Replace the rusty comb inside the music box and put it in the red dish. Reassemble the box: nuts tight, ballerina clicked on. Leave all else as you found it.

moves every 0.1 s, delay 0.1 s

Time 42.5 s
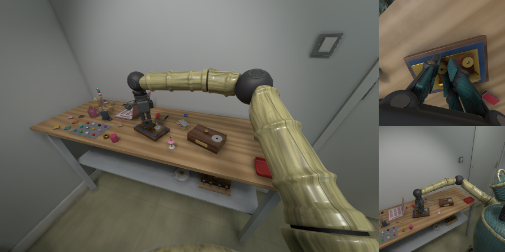C535 R436602395500600500453500588017e549536354 E498535

R499500500499447500500
R499500500499448500500
R499500499500448500500
R500500499500448501500
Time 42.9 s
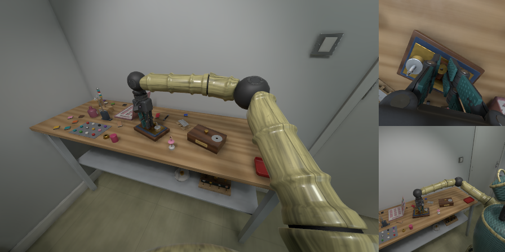C535 R436602395501600500404501528017e550542356 E498535

R500500500499447500500
R500500500500447500500
R499500499500448500500
R499500499500458500500
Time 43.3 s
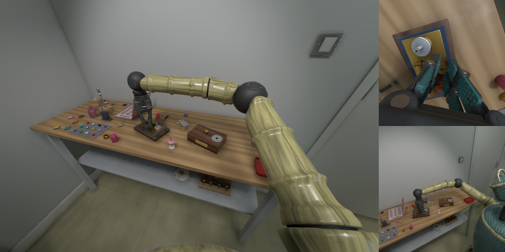C535 R436602395500600500413500451017e551547358 E498535

R499500500500478500500
hold
R500500500500499500500
hold
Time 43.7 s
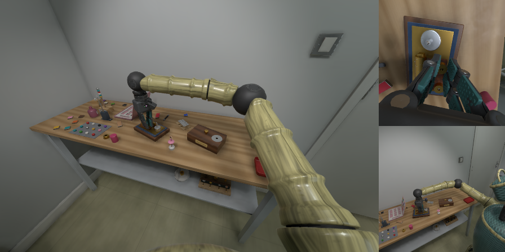C535 R436602395500600500430500428017e551550358 E498535

hold
hold
hold
R499501499
hold
hold
R500500500
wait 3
R500500500500512500510
R499501499500525500500
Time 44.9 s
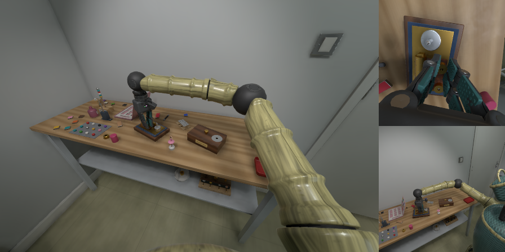C535 R436601395500600500429500430017e551549358 E498535

R499501499500538500500
R500500500500547500500
R500499500500552500500
R500499500500553500500
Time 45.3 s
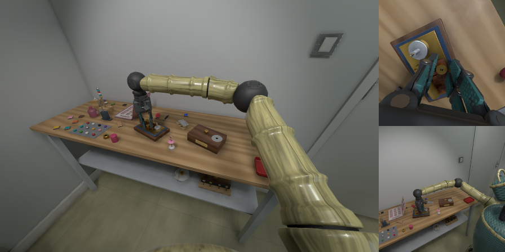C535 R436602395500600500401500483027e550546357 E498535

R500500500500552500500
R500499500500552500500
R500499500500552500500
R500500500501553500500
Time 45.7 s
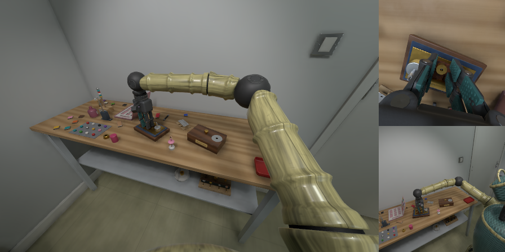C535 R436602395500600499419501558027e550541356 E498535

R500500500501553500500
R500499499500553500500
R500499500500552500500
R500500500500552500500
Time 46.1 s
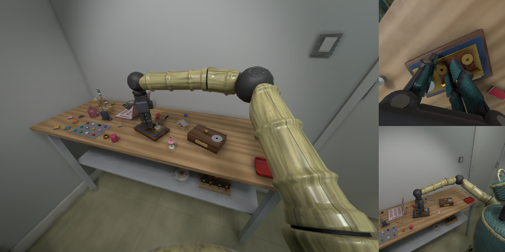C535 R436602394500600500485500599027e549535353 E498535

R500500500501553500500
R500499500501553500500
R500499499500552501500
R500500500500552501500
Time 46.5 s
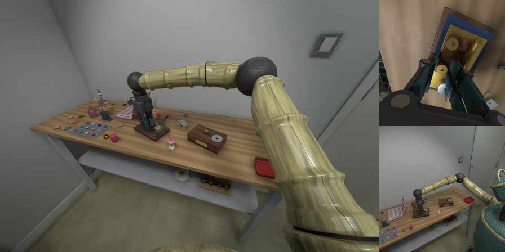C535 R436602395500600500560500580027e547527350 E498535

R500500500500552500500
R499499499500553500500
R499499500500553500500
R500499500500552500500
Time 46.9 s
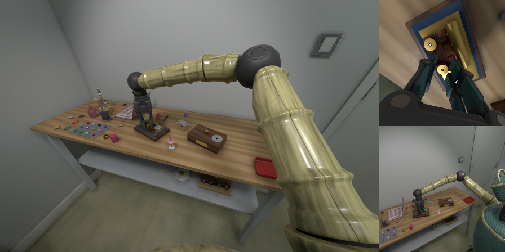C535 R436602394500600500599500514027e544520346 E498535

R500499500500552500500
R500499500500547500485
R501500500500519500500
R500500500500487500500
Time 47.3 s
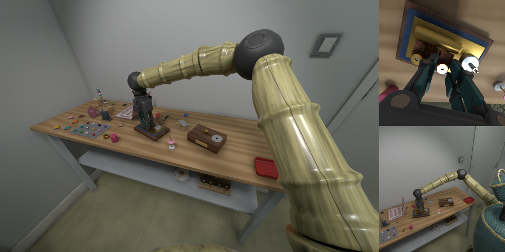C535 R436602395500600500585500447022e540512342 E498535

R500500500500464500500
R500500500500452500500
R500500500500448500493
R500500500500447500504
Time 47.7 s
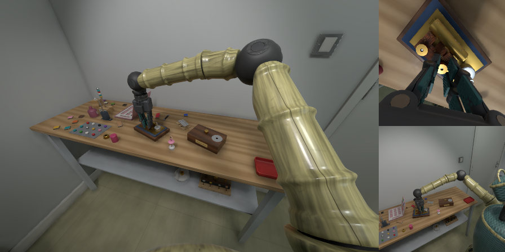C535 R436602395500600500600500499017e543517344 E498535

R500501500500447500500
R500501500500447500500
R500501500499447500500
R500501499499447500500
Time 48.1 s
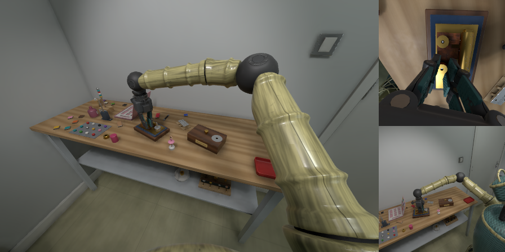C535 R436602395500600500570499571017e546525349 E498535

R500501499499447501500
R500501499499448501500
R500501500499448500500
R499501499500447500500
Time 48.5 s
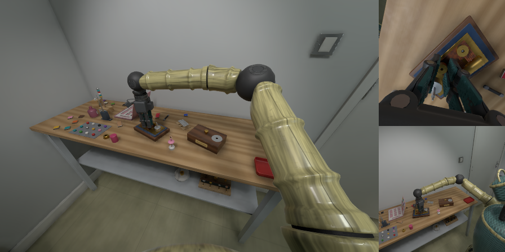C535 R436602395500600500499500600017e549533353 E498535

R499501499500447500500
R500501499499447500500
R500501499499447500500
R500501499499447500500
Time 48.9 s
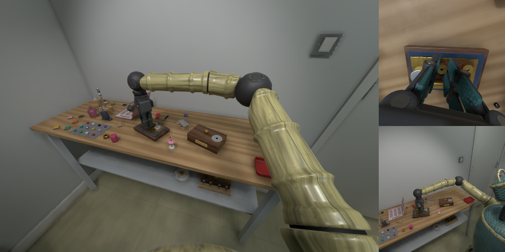C535 R436601395500600500428500569017e550539355 E498535

R499501499499447500500
R499501499500447500500
R499501499500448500500
R500501499499448499500
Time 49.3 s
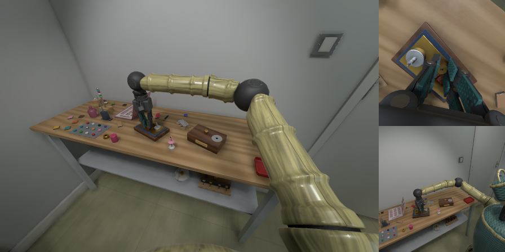C535 R436601395500600500400500497017e551545357 E498535

R500501500499447499500
R499500500500451500500
R499499499500469500500
R500498499500489500500
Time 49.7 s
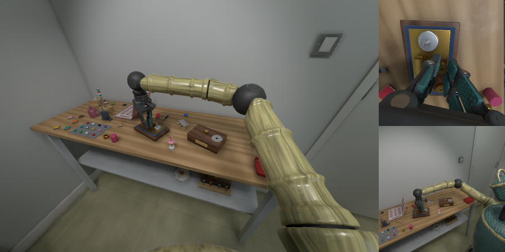C535 R436601395500600500427500431017e550549358 E498535

hold
R500498500
hold
hold
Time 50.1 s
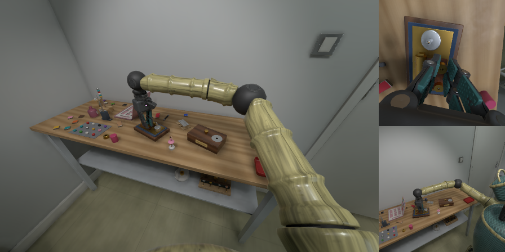C535 R436601395500600500430500428017e551550358 E498535

R500493499500502500500
R500486499500506500500
R498483498500516500500
R496486496500527500500
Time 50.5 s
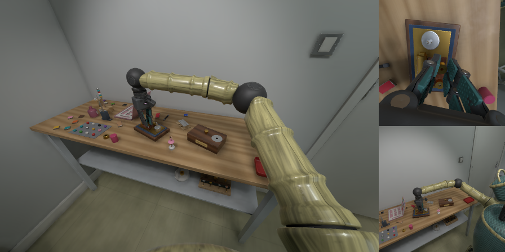C535 R436597394500600500425500433017e550548358 E498535

R491494491500533500500
R487502485500535500500
R485506484500536500500
R485506484500536500500
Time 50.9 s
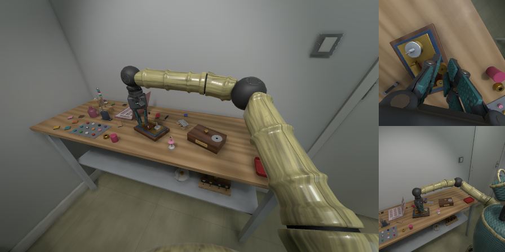C535 R432596390500600500403500477017e548543356 E498535

R485505484500536500500
R484506484500536500500
R484506484500536500500
R485506483500536500500
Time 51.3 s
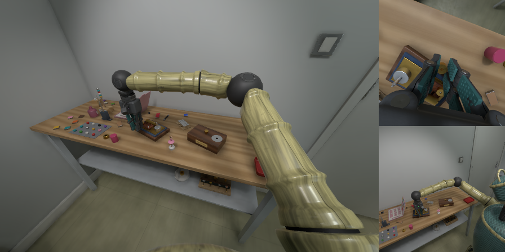C535 R426598384500600500403500525017e543539355 E498535

R486507484500536500500
R487507486500536501500
R490511490500536501500
R493515493500536500500
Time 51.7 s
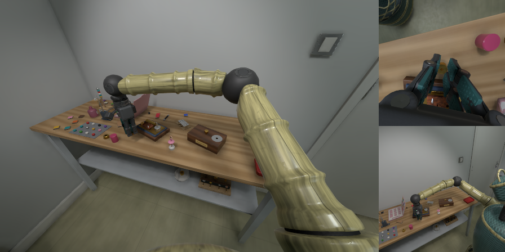C535 R419601376500600500435500576017e537535353 E498535

R496518496500536500500
R499519498500533500500
R501516500500524500500
R500513501500515500500
